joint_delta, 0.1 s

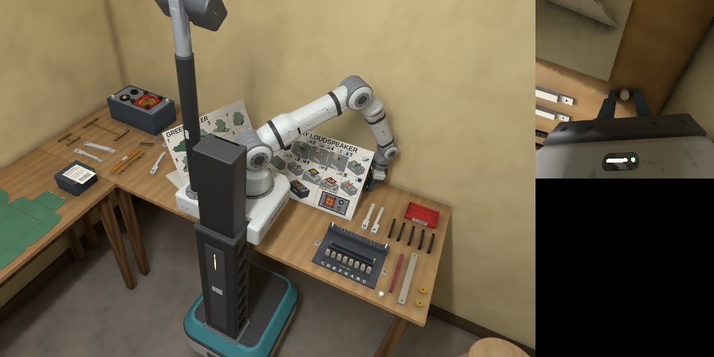R joints 42 60 88 4 38 -161, 489 -369 815, -6 11 -99, 90 44 0, 30. Torso joints 599. Base. Camera -869 -493 2012, 67 31 -68, 46 -89 5

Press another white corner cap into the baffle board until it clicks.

R500500500500500500470 B500500500
